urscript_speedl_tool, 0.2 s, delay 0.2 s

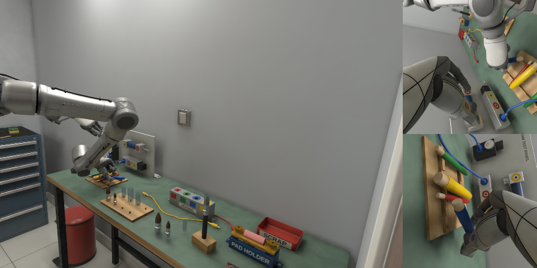R -425 522 1158, 59 80 12, -8 -9 99, 5, tips 17 35 122, 19 65 123, 7 48 68, -11 47 60. L -541 323 1246, 37 77 52, -82 0 58, 13, tips 16 -29 122, 18 -71 123, 7 -47 80, -10 -44 71. Base. Camera 567, 1 22 98, 100 -6 0

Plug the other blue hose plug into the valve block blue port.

speedl(in_tool([0.003, 0.027, 0.004, -0.50, 0.09, -0.48]), a=5) # right
rq_move(255) # right
set_thumb([0.000, 0.000, 0.000]) # right
set_index([0.000, 0.000, 0.000]) # right
set_middle([0.000, 0.000, 0.000]) # right
set_ring([0.000, 0.000, 0.000]) # right
speedl(in_tool([0.000, -0.002, -0.001, 0.00, 0.00, 0.00]), a=5) # left
rq_move(222) # left
set_thumb([0.000, 0.000, 0.000]) # left
set_index([0.000, 0.000, 0.000]) # left
set_middle([0.000, 0.000, 0.000]) # left
set_ring([0.000, 0.000, 0.000]) # left
set_base([0.000, 0.000, 0.00])
